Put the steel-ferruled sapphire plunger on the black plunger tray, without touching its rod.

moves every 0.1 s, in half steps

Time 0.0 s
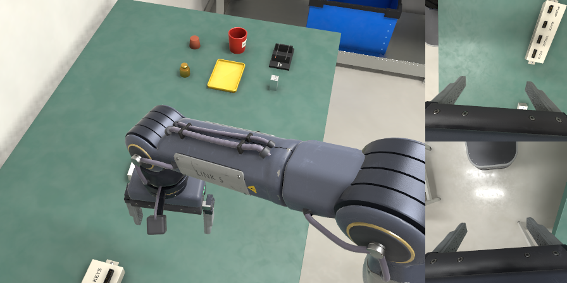C551 R628679392500600500401500514110e664595327 L480676347500600500401500514110e540589305

R502498497 L502498497500500500460
L501502513506502499460
L502510537512504496460
L503520567522508493500
L504526589531510489460
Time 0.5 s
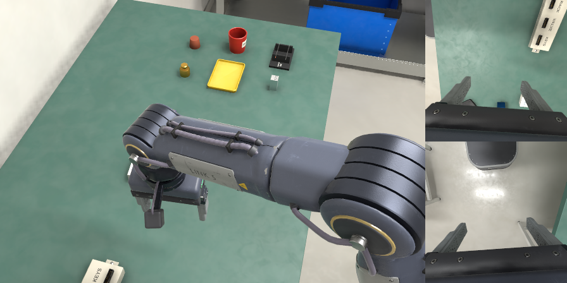C551 R628679392500600500401500514110e664595327 L480679357504599511402502519084e538590307

L504532603537512488460
L504532606539512488460
L505534604539512488460
L503534600537512488466
L503536600537514488500
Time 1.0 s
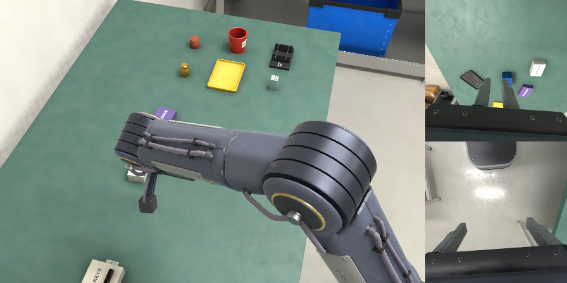C551 R628679392500600500401500514110e664595327 L481689385519589541405506531014e526597317

L505536602539514488500
L504540599539512488500
L504542596537512488500
L504546596537512488500
L505548594539512488500
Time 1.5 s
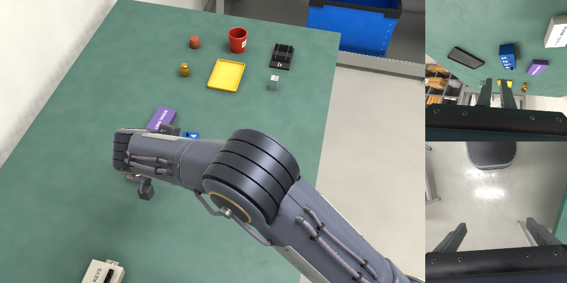C551 R628679392500600500401500514110e664594327 L482700411534569564410504544014e509612327

L503548582537510488500
L502544569533508491500
L503532550524506492500
L503524535518506495500
L502512518511504498500
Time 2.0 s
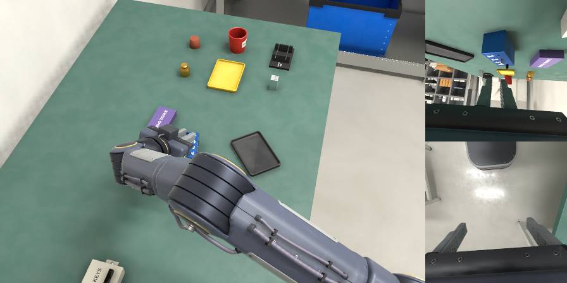C551 R628679392500600500401500514110e664594327 L482710426544551574414500551014e497632334

L501504506
L501498498
hold
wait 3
L503496495
hold
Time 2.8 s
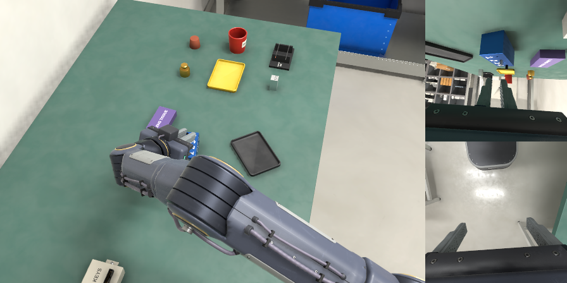C551 R628679392500600500401500514110e664594327 L482710426544550575414500551014e497633334

L502496497
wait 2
L495506497
L491516496
L491524496
L495524497
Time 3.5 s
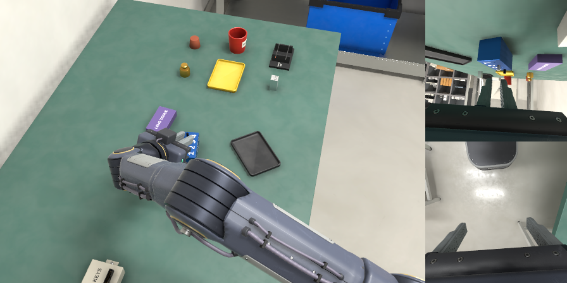C551 R628679392500600500401500514110e664594327 L481713426544550575414500551014e495636334

L497522498
L501520498
L501514498
L501506498
hold
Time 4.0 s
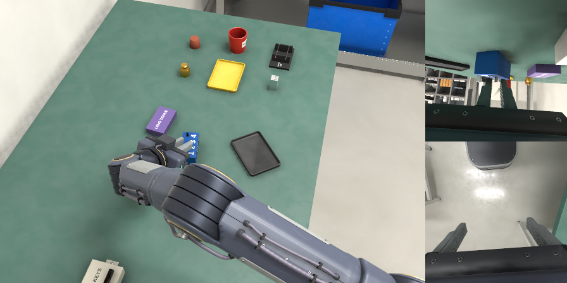C551 R628679392500600500401500514110e664594327 L480718426544550575414500551014e494639335

hold
hold
L502498497500500500497
hold
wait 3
L501498498500500500497
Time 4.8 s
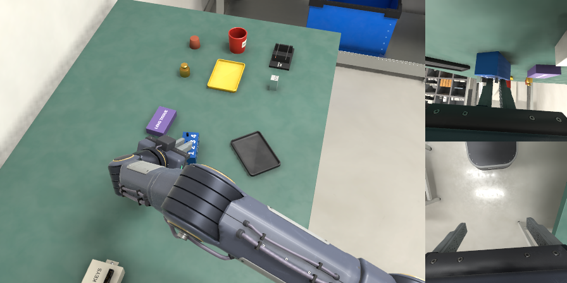C551 R628679392500600500401500514110e664594327 L480718425544550575414500551011e494639335

hold
L503498499500500500497
hold
hold
L502494497
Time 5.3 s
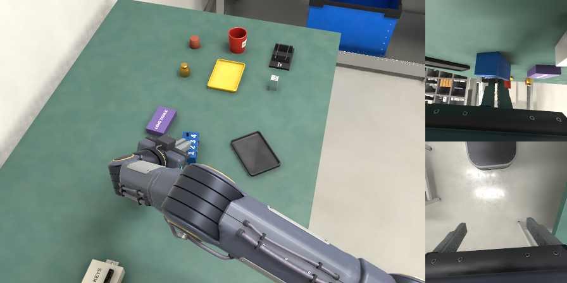C551 R628679392500600500401500514110e664594327 L480719425544550575414500551005e494640335

L502490497
L501482498500500500507
L501476498
L501470498
L502466497
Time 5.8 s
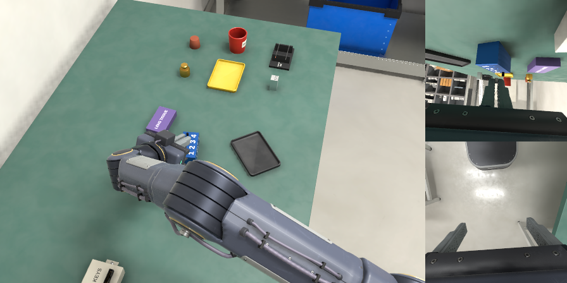C551 R628679392500600500401500514110e664594327 L480713425544550575414500550005e495637335

L502466497
L501466498
L507470500495502504500
L519472501486504510500
L532478499477506516500
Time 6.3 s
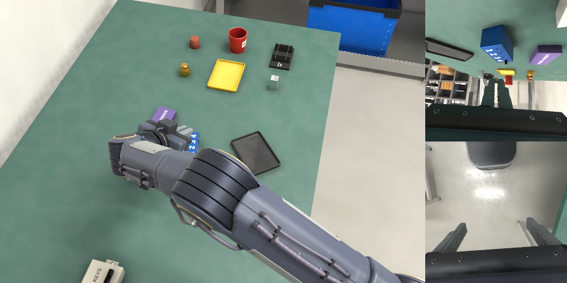C551 R628679392500600500401500514110e664594327 L482706426543557570415500552005e499630335

L542482502472508520500
L548490500470510523500
L548498500469510525500
L548502500469508525500
L548504500467508524500
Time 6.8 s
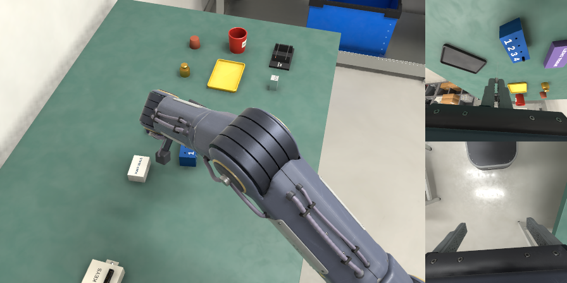C551 R628679392500600500401500514110e664594327 L494705426533581548419498559005e511618341

L549506502467506524500
L549508502469506525500
L548510500469504525500
L548512500469504525500
L545514501469502525500
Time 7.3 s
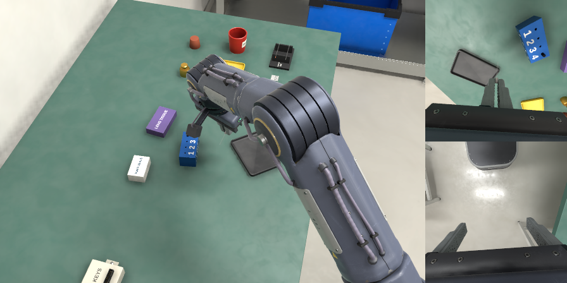C551 R628679392500600500401500514110e664594327 L506709427515596522423498563005e525613351

L546516499469502525500
L546518499469500525500
L545520501469500525500
L545522501469498525500
L540524500470498523500
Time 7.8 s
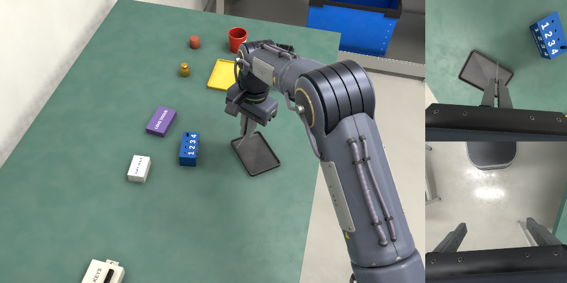C551 R628679392500600500401500514110e664594327 L518714428492599494423498563005e541617364

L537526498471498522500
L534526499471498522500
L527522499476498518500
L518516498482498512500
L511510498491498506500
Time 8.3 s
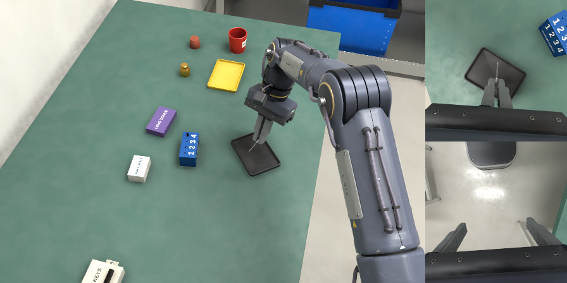C551 R628679392500600500401500514110e664594327 L524720428478594472422500562005e552628375

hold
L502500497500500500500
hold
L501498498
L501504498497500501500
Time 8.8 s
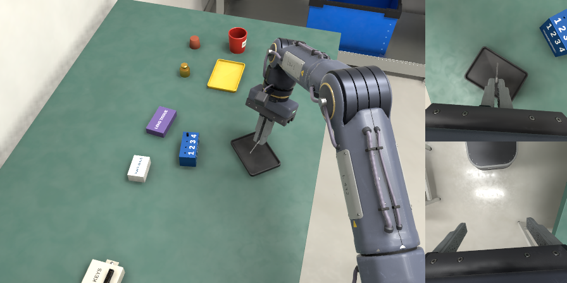C551 R628679392500600500401500514110e664594327 L525721428478593472422500562005e553629376

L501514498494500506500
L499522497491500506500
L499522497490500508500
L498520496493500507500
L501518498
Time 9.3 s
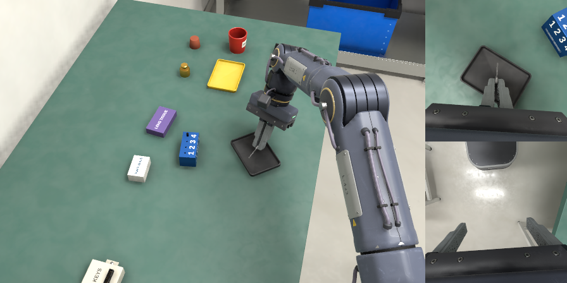C551 R628679392500600500401500514110e664594327 L524727428472590465422500562005e555637380

L501512498
L501506498500500500500
hold
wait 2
L501498498500500500519
hold
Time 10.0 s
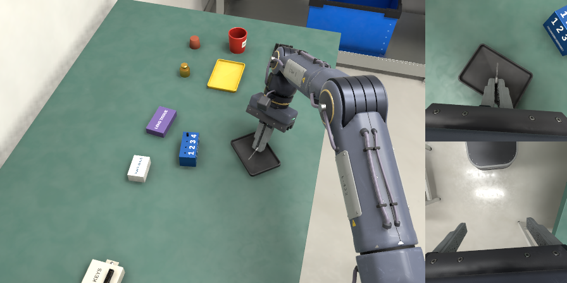C551 R628679392500600500401500514110e664594327 L524728428472589465422500562005e555638381

hold
hold
hold
hold
L502492497
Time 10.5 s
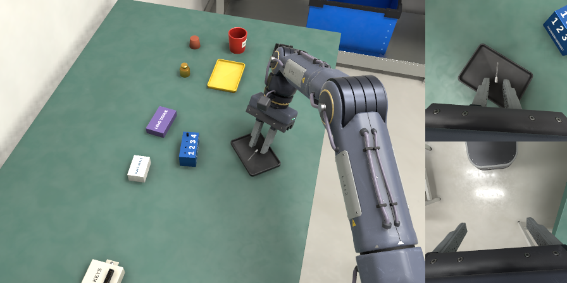C551 R628679392500600500401500514110e664594327 L524728428472589465422500562024e555638381

L502484497
L501466498
L501444498
L501428498
L502422497
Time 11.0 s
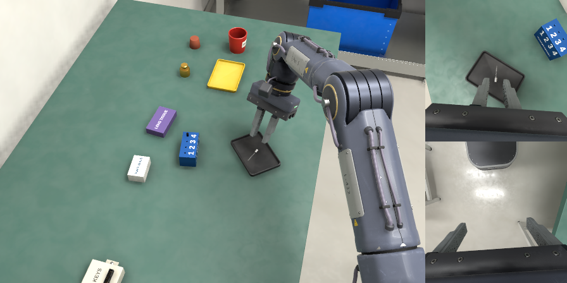C551 R628679392500600500401500514110e664594327 L524716428472590465422500562024e555633378

L502432497
L501446498
L499464497
hold
L502494497
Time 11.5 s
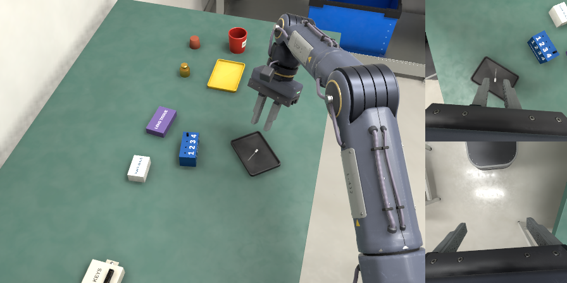C551 R628679392500600500401500514110e664594327 L524706428472590465422500562024e555628376

hold
L501498498
hold
hold
hold
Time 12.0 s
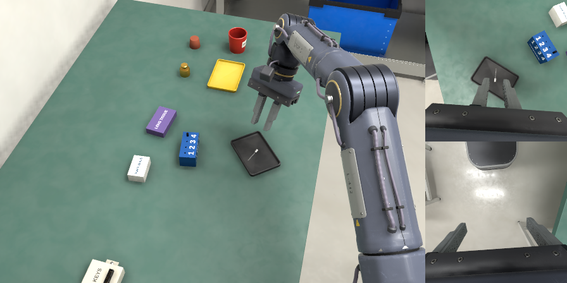C551 R628679392500600500401500514110e664594327 L524706428472589465422500562024e555628376

hold
hold
hold
hold
hold
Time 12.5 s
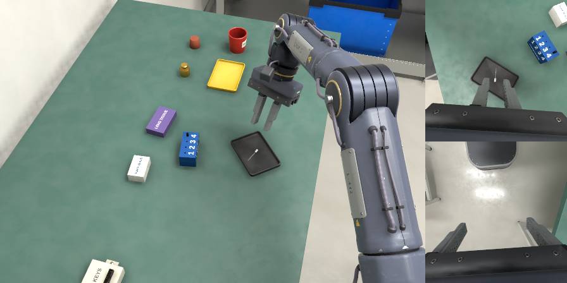C551 R628679392500600500401500514110e664594327 L524706428472589465422500562024e555628376

done
